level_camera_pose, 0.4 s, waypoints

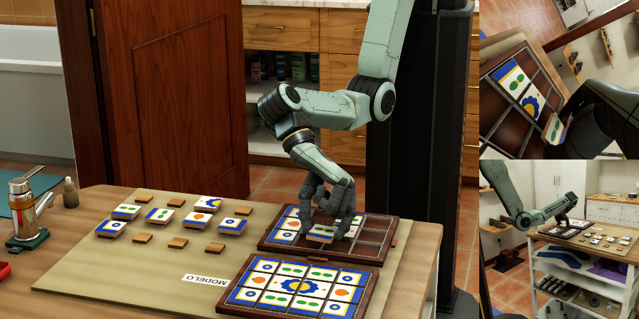R 130 735 1374, -19 89 -42, 90 -1 -43, 29, tips 20 23 149, 19 87 150, 8 54 76, -13 52 68. Camera 790, -2 39 92, 100 5 0
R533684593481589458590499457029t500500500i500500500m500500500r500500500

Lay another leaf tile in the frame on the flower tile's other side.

R540686592486589456594498467014t501511498i501489498
